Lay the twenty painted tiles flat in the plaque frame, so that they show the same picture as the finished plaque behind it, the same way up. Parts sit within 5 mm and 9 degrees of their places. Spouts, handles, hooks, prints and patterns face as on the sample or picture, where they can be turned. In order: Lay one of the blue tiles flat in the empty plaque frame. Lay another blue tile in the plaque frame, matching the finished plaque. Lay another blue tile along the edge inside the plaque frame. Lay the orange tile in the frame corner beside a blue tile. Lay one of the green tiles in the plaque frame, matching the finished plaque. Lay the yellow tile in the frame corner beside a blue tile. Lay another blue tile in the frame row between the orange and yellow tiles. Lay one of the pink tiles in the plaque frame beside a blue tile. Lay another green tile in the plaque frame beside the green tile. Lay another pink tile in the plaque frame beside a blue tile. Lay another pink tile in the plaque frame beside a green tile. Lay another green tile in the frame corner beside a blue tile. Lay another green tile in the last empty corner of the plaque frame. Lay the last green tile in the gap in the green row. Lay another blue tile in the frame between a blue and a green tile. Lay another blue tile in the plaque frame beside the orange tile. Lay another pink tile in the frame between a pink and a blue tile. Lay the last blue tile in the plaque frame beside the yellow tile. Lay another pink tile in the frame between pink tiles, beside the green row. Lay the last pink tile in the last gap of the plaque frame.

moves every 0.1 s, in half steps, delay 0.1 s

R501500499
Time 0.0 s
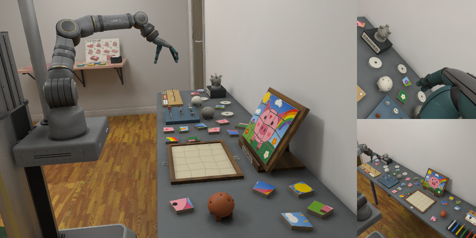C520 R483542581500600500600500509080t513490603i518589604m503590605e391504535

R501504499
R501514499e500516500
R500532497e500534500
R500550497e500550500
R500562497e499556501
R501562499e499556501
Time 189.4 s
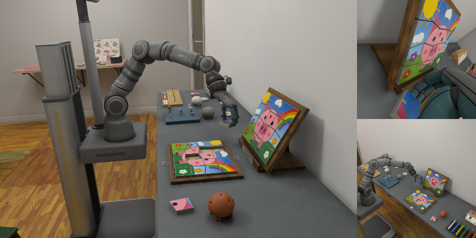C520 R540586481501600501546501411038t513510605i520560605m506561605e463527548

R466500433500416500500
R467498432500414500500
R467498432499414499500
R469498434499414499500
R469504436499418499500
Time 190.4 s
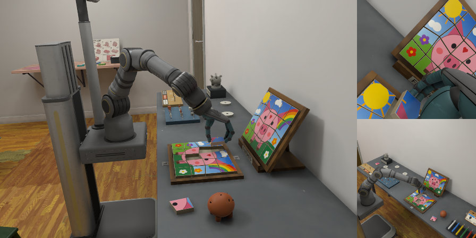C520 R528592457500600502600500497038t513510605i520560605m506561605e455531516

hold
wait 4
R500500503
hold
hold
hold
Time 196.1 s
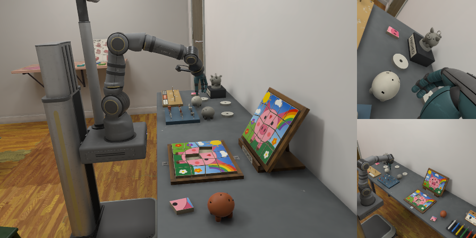C520 R523581583498600500553501585052t513507605i520571606m506571605e437517546

R493500629500470500500
R492498630500470500500
R492498630500470500500
R492498630503470500500
R493500629503470500500
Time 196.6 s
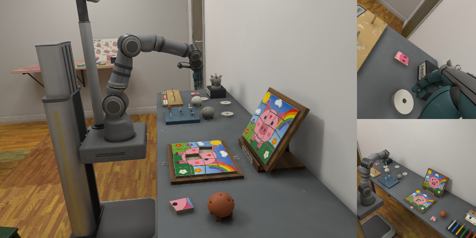C520 R521581611498600499533501595052t513507605i520571606m506571605e448520550

R493506629503470500500
R495516627501470499500
R494536623501472499500
R494554614501474499500
R495556589500480500500
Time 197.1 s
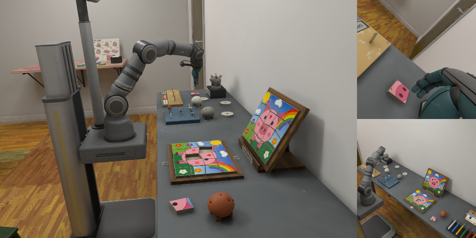C520 R520584639498600500511501599052t513507605i520571606m506571605e463530560

R496546561500486500500
R499524531501492499500
hold
R501500501
hold
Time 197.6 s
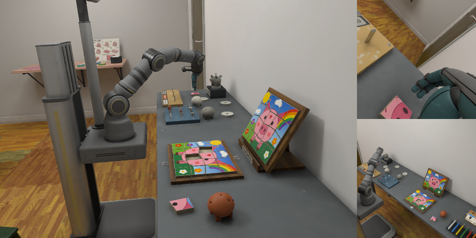C520 R520592652499600499500501600052t513507605i520571606m506571605e470539569

hold
hold
hold
R499498496
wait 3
R503510497t500502500i500498500m499498500
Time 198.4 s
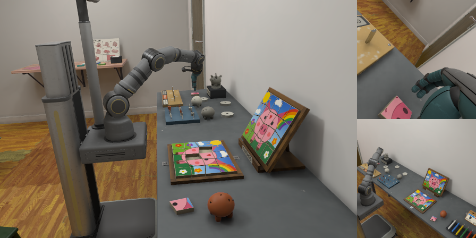C520 R519592652499600500500500600052t513507605i520571606m506571605e469538569

R503524497t500503500i500499500
R503536497t500508500i500497500m500496500
R501538499t500501500i501500500m500499500
R501530499t500504500i500497500m500497500
R501520499t500498500i500499500m500501500
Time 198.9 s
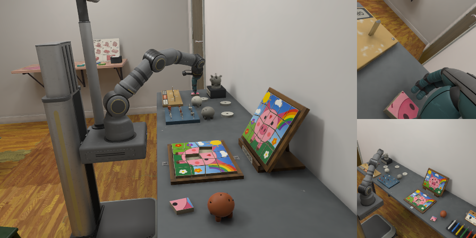C520 R520598651499600500500500600045t513511605i520570606m505568606e471539569

R501510499
Ri500501500
R499500499
hold
hold
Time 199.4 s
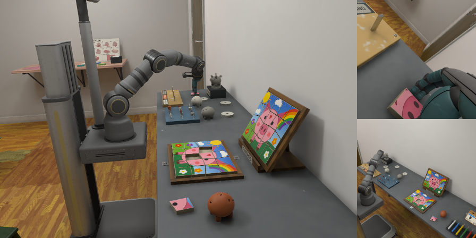C520 R520600652499600500500500600046t513510605i520569606m505569606e471540569

Rt500503500i500497500m500497500
Rt500505500i500495500m500495500
Rm500495500
Rt500505500i500495500m500495500
Rt500504500i500494500m500494500
Rt500499500m500494500
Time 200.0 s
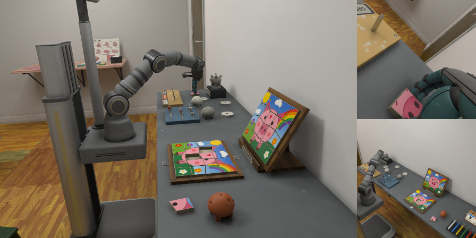C520 R520600652499600500500500600037t513514605i520564606m505564606e471540569

Rt500502499i500499499m500499499
Rt501508499i500498499m500499499
R501498499t501512498m500499499
R501488499t501510499i499497500m500497499
R501476499t500509499i499495500m500496499
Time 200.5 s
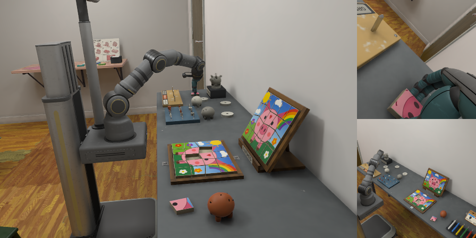C520 R520600652499600500500500600035t513515604i520563605m505562605e471540569

R500456497t500508499
R499440499
R499428499
R500426500
R501438499
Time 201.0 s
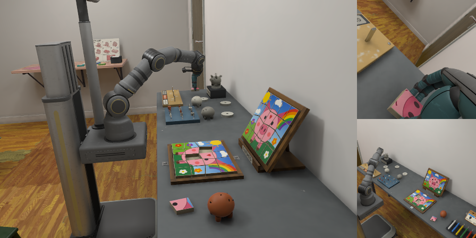C520 R520591652499600500500500600034t513516605i520563606m506562605e470538569

R501454499
R500474497
R500486497
hold
hold
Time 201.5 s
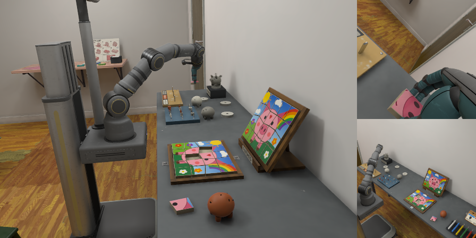C520 R520582652499600500500500600034t513516605i520563606m506562605e469538569

hold
hold
B500493500
B500480500
B500463500
B499450500
